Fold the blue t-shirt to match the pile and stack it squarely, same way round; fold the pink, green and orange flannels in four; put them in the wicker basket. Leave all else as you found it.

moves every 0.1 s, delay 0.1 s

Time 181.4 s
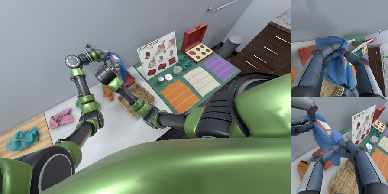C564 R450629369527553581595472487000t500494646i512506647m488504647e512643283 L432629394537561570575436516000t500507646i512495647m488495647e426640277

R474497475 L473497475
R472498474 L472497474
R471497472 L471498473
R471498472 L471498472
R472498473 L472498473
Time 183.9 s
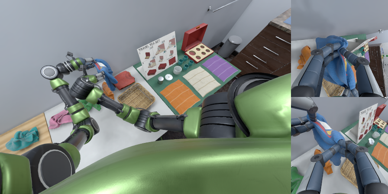C564 R430628352527553581595472487000t500494646i512506647m488503647e501639278 L412628376537561570575436516000t500507646i512495647m488495647e420643269

R501492499e500493501 L501492499e499492501
R501483499e500484501 L501483499e499483501
R502474499e500476501 L501473499e499475502
R502469499e499472501 L502469499e499472502
R502469499e499472501 L502469499e499472502
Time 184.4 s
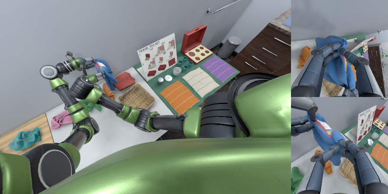C564 R430627352527553581595472487000t500494646i512506647m488503647e500638278 L412627376537561570575436516000t500507646i512495647m488495647e419643269

R501474500e500473501 L502474499e500473501
R501483500e502480500 L501483500e500479500
hold
hold
hold
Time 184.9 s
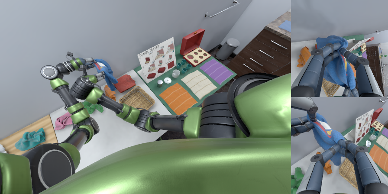C564 R430628352527553581595472487000t500494646i512506647m488503647e501639278 L412628377537561570575436516000t500507646i512495647m488495647e420643269

hold
hold
hold
B498500501
B492500504
B483499507
